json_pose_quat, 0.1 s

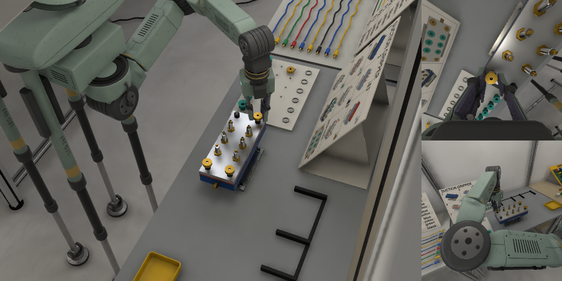R 589 173 969, 0 0 -100, -78 -63 0, 23. Base. Camera 1073 -720 2029, -39 53 -75, 85 52 -8
{"arm": {"position": [0.589, 0.173, 0.969], "rotation": [0.000, -0.902, 0.432, 0.001], "gripper": 0.023}, "base": [0.000, 0.000, 0.000]}

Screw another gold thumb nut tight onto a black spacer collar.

{"arm": {"rotation": [0.000, -0.889, 0.458, 0.001], "gripper": 0.009}}
